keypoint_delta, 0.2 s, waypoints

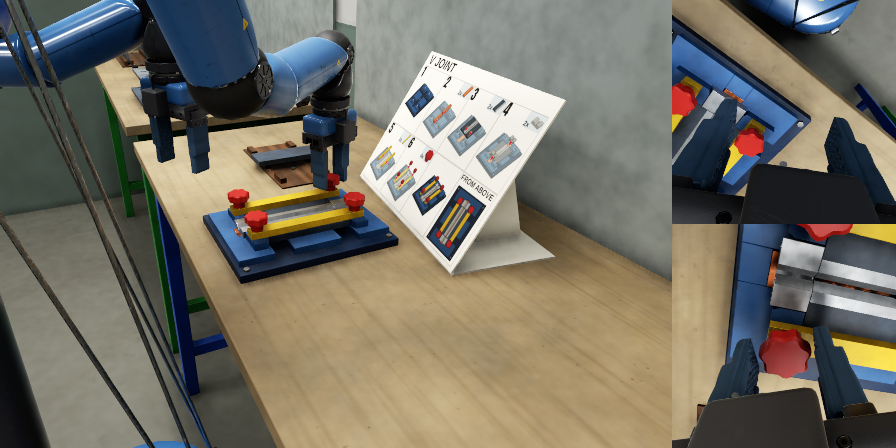R -8 380 932, 0 100 0, -65 0 -76, 44. L -238 295 801, 0 100 0, -81 0 58, 70. Base. Camera 1303, 0 45 89, 100 -1 0

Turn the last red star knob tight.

R500495499500500500500501500 L500500500500500499500500499 B500500500
